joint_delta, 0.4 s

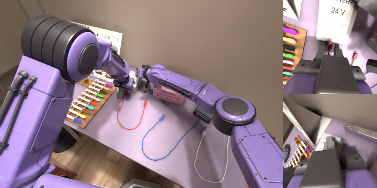R joints 86 -3 71 48 -90 -20 48, 706 151 81, 59 59 -54, 48 -80 -36, 0. L joints 133 -13 -2 94 31 -29 -8, 585 186 41, 26 -3 -96, -9 -100 0, 32. Torso joints 693. Base. Camera 122 14 604, 63 12 -77, 19 -98 0

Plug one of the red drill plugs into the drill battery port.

R487491508479522489470500 L516499499500502478510500 B500500500
